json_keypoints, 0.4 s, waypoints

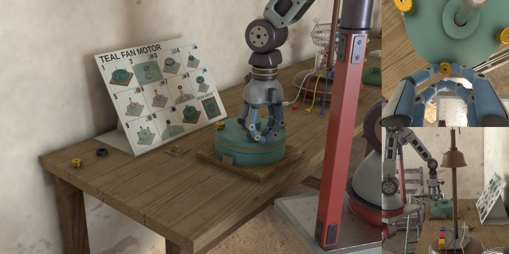R 555 193 107, 0 0 -100, 9 -100 0, 17, tips 18 -16 146, 18 17 147, -18 6 142, -18 -4 142. Base. Camera -348 608 530, 90 -23 -38, -26 -97 0
{"arm": {"points": [555.4, 193.3, 226.7, 553.8, 211.6, 106.7, 557.1, 174.8, 106.8], "thumb": [18.2, -16.4, 146.2], "index": [18.4, 16.6, 146.5], "middle": [-18.4, 6.3, 142.2], "ring": [-18.4, -4.0, 141.6]}, "base": [0.0, 0.0, 0.000]}

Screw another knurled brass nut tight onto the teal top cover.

{"arm": {"points": [559.3, 206.0, 227.7, 567.2, 215.8, 107.8, 553.3, 198.3, 107.5], "thumb": [18.6, 5.8, 135.5], "index": [18.4, -14.3, 131.1], "middle": [-18.4, -10.7, 133.2], "ring": [-18.4, 13.0, 132.6]}, "base": [0.0, -0.1, 0.000]}
